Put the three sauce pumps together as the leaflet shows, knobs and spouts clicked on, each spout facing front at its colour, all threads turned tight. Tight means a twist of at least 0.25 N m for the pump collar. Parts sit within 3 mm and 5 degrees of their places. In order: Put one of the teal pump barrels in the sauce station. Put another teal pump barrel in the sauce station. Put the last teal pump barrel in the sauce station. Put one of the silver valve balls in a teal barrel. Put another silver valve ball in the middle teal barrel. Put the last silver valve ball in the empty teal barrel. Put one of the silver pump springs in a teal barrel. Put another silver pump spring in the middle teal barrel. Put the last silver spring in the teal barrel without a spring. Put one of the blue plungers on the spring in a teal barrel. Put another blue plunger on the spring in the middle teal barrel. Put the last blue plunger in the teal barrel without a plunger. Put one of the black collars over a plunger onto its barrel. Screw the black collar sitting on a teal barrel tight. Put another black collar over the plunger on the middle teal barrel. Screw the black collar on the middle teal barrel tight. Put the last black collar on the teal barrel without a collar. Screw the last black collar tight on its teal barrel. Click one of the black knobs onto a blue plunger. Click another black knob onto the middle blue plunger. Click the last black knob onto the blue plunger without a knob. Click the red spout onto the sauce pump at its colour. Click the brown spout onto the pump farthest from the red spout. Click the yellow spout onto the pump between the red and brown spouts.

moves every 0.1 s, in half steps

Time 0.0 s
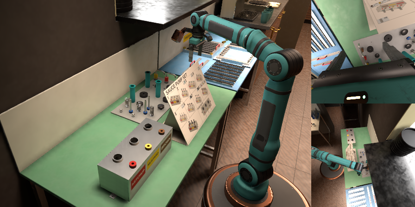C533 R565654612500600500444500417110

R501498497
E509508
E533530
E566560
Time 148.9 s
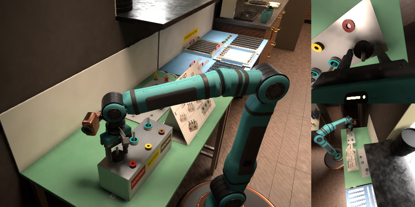C533 R470684433500600500435500424064

R503498500499354501500
R503498501500354500500
R503498501500354500500
R502498502500354500500
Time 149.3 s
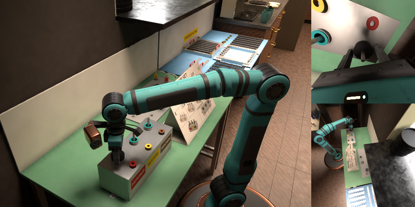C533 R470684433500600501512501401064

R502496502498352500500
R502496500498352500500
R502498501498354499500
R503498500500354500500
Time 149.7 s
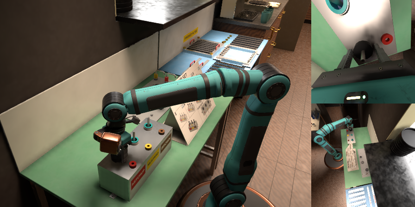C533 R470684433500600500581500441064

R503498500500354500500
R503498501500352500500
R503498501500354500500
R502498500500354500500
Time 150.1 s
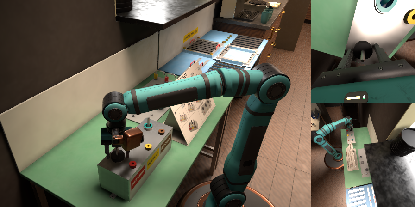C533 R470684433499600500598501520064

R502498500502354500500
R502496501503354499500
R502496501503352499500
R503498500501362498500
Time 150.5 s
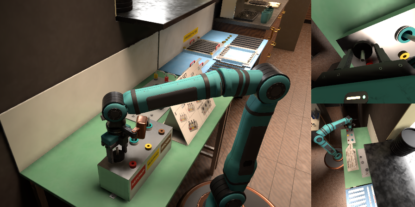C533 R470684433500600500552500585064

R503498500500380500500
R503498501500412500500
R502498501500448500500
hold
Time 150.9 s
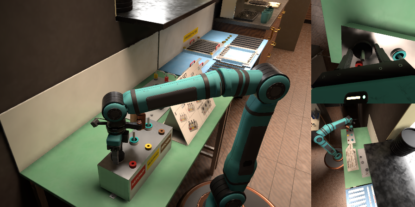C533 R470684433500600500507500600064

R502498500
R502496500500498500460
R502496500500500500460
R502498500500500500460
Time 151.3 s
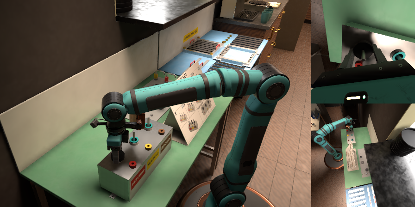C533 R470684433500600500505500600053

R502498502500502500490
R502498502500516500490
R502498502500542500490
R502498502500576500500
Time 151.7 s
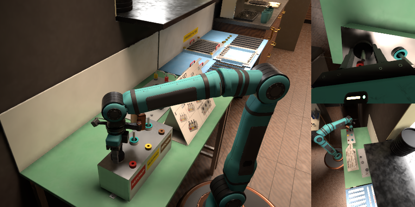C533 R470684433500600500518500598053

R502498502500608500500
R502498502500630500500
R503498501500642500500
R504498502500646500500
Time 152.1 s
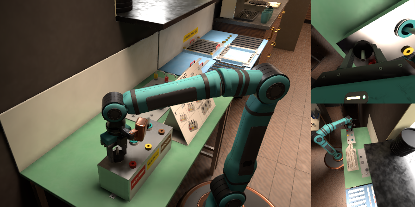C533 R470684433500600500577500563053

R503498503500648500500
R503496502500648500500
R504496502500648500500
R504496503500648500500
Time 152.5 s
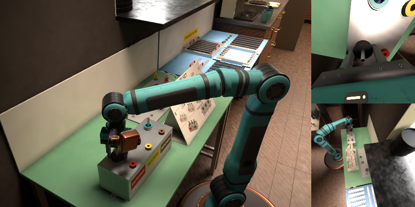C533 R470684433500600500599500487053

R504496502500648500500
R505496503500648500500
R503496503500648500500
R504496502500648500500
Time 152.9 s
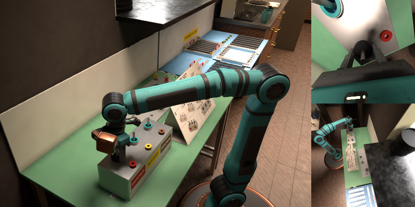C533 R470684433500600500558500418053

R504496501500648500500
R503496502500648500500
R504496501500648500500
R504496502500650500500
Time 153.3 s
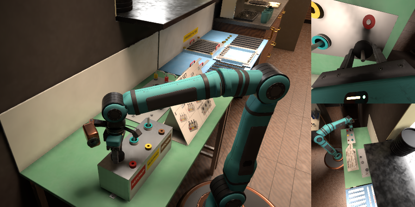C533 R470684433500600500479500402053

R504496502500650500500
R504496501500648500500
R504496503500648500500
R504496502500648500500
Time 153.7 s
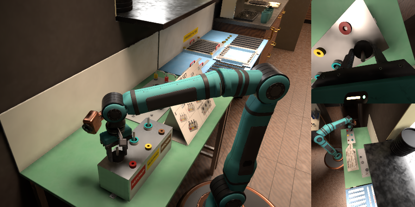C533 R470684433500600500414500449053

R504494501500648500500
R504494502500648500500
R504494501500648500500
R504494500500648500500
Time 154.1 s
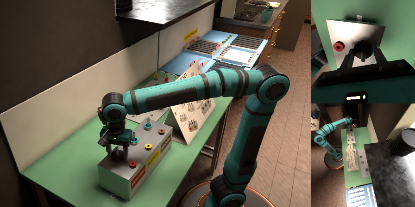C533 R470684433500600500404500529053

R504494501500648500500
R503494501500638500500
R503494501500620500500
R504494501500588500500
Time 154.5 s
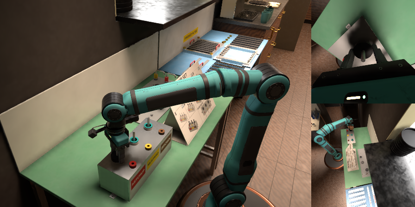C533 R470684433500600500449500586053

R503494502500552500500
hold
hold
hold
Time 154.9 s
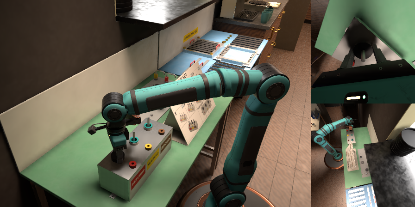C533 R470684433500600500463500593053

hold
R504494501502500501511
hold
hold
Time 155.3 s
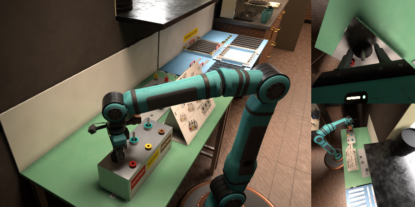C533 R470684433500600500464500593064

hold
R502498501500496500500
R502498501500472500500
R502498501500442500500
R502498501500406500500
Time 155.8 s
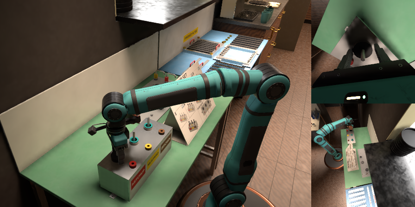C533 R470684433500600500452500588064

R503498499500380500500
R503498500500364500500
R503498500500358500500
R503498501498354501500
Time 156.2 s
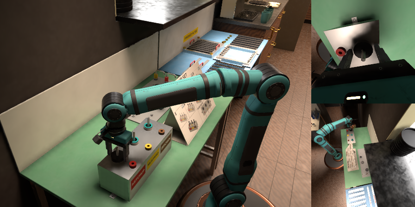C533 R470684433500600500407500536064

R503496501498354501500
R502496500498354500500
R502496500500354502500
R502498500500354502500
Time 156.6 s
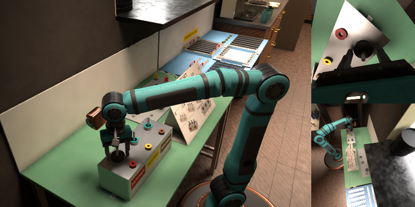C533 R470684433501600500406501466064

R502498501499352502500
R503498500500352500500
R503498500500354500500
R503498501500354500500
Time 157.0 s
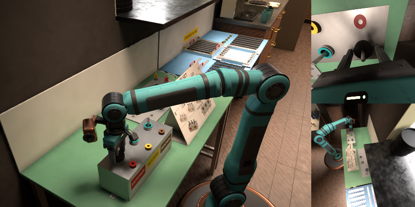C533 R470684433500600501472501404064

R502498501498354501500
R502498502498354500500
R502498500498354500500
R502496501500354500500
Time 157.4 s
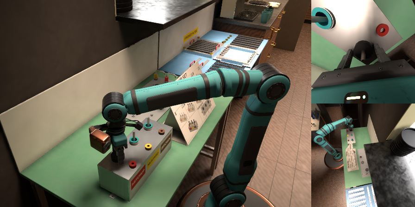C533 R470684433500600500542500409064

R503496499500352500500
R503496500500352500500
R503498500500352500500
R503498501499354498500
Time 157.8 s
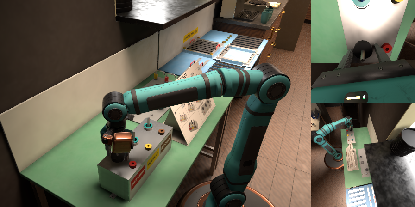C533 R470684433499600500598501479064

R502498502500354498500
R502498500502354498500
R502498500502354500500
R503498499500354500500
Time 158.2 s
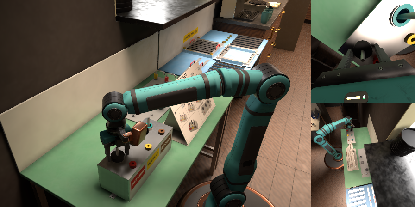C533 R470684433500600500582500557064

R503498500500356500500
R503498500500372500500
R503498501500394500500
R503498501502430499500
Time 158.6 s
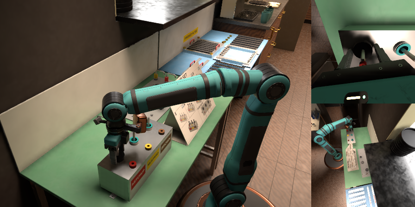C533 R470684433500600499522501598064

hold
hold
R502496500500496502460
R502496500500500502460
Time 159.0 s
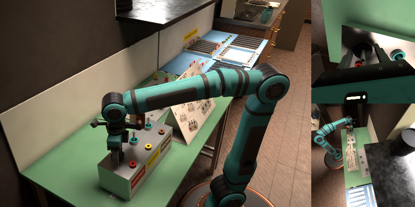C533 R470684433500600500506500600062

R502496500500500500460
R502498502500500500490
R502498502500504500490
R502498502500528500490
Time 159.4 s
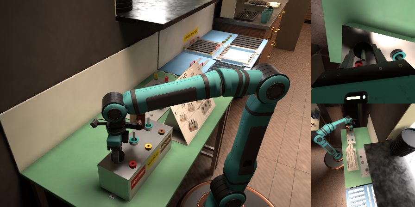C533 R470684433500600500507500600052

R502498502500558500500
R502498502500594500500
R502496502500620500500
R503496501500636500500
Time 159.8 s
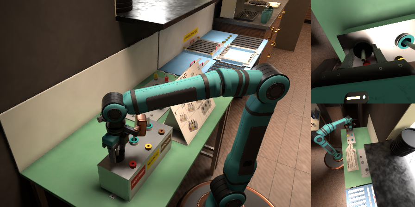C533 R470684433500600500555500583052

R503496501500644500500
R504496502500648500500
R503496503500648500500
R504496502500648500500
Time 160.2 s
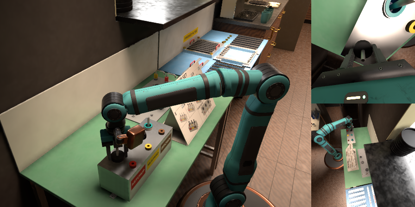C533 R470684433500600500599500517052

R503496503500648500500
R504496502500648500500
R504496501500648500500
R503496503500648500500
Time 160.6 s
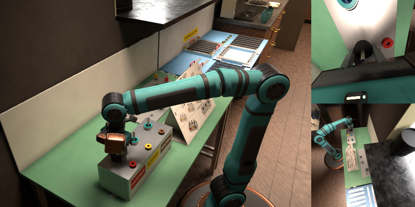C533 R470684433500600500580500440052

R504496502500648500500
R504496502500648500500
R503496502500648500500
R504496502500648500500
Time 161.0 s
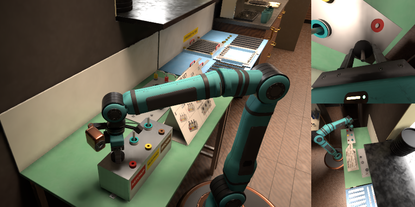C533 R470684433500600500510500400052

R504496501500648500500
R504496502500650500500
R504494501500650500500
R505494502500648500500
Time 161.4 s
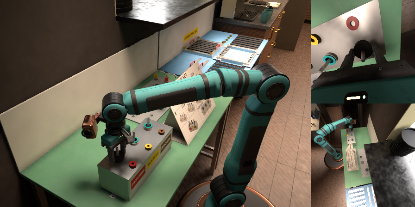C533 R470684433500600500433500425052

R504494502500648500500
R504494501500648500500
R503494502500648500500
R504494501500648500500
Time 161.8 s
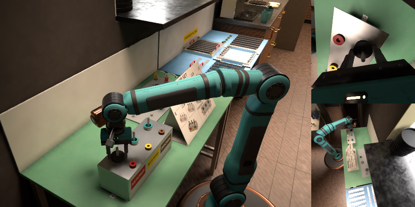C533 R470684433500600500400500498052

R504494500500648500500
R504494502500648500500
R503494501500644500500
R503494501500630500500
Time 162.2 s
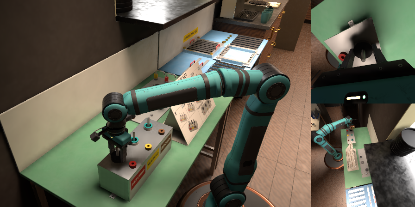C533 R470684433499600500424500565052

R503494500500608500500
R504494501501570498500
hold
R504494502
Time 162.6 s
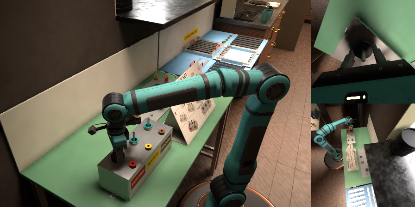C533 R470684433500600500462500593052

R504494501500504500500
hold
hold
hold
R504494501500500500512
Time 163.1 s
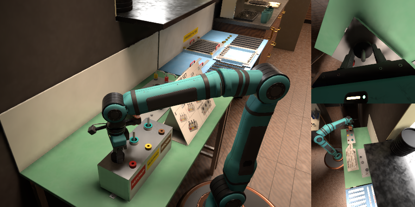C533 R470684433500600500464500593052

hold
hold
hold
R500498500500484500500
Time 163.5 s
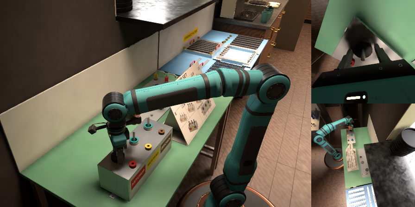C533 R470684433500600500463500593064

R502498501500458500500
R502498501500424500500
R502498501500394500500
R503498499500372500500
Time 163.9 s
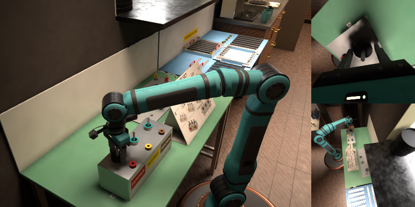C533 R470684433500600500428500569064

R503498500500360500500
R503496500500354500500
R503496501500354500500
R502496501500354500500
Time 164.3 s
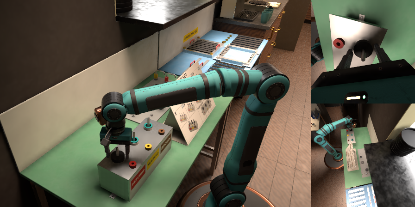C533 R470684433501600500400501496064

R502498500498354502500
R502498500498352502500
R502498501499352502500
R503498499499354502500
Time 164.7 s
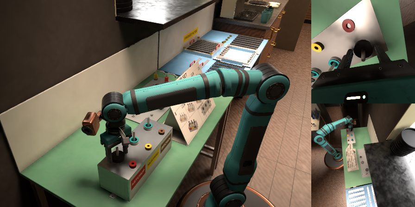C533 R470684433500600500436500424064

R503498500500354500500
R503498501500354500500
R503498501500354500500
R502498502498354500500
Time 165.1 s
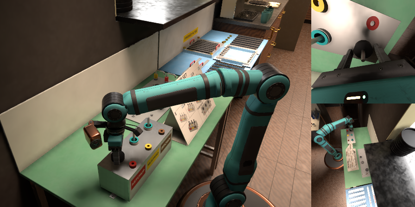C533 R470684433500600501512501401064

R502496500498354500500
R502496500498352500500
R502496501500352500500
R503498500500352500500
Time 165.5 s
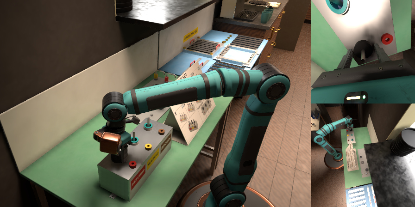C533 R470684433500600500581500442064

R503498500500354500500
R503498501500354500500
R503498501500354500500
R502498500502354500500
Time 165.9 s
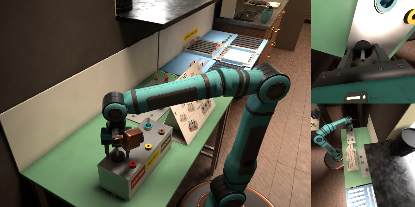C533 R470684433499600500598501520064

R502498500502354498500
R502498501501354498500
R502498501501354498500
R503498500500362500500
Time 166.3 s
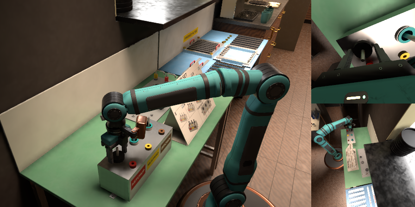C533 R470684433500600500553500585064

R503496500500380500500
R504496500500412500500
R502498501500448500500
hold
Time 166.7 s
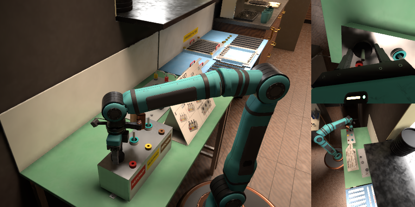C533 R470684433500600499508501600064

R502498500
R502498500502498502460
R502496500502500502460
R502496500500500500460
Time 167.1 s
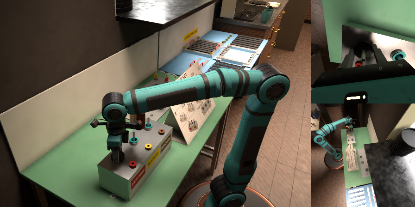C533 R470684433500600500506500600053

R504496502500500500490
R504496502500514500490
R504496502500540500490
R504496502500574500500
R502496502500604500500
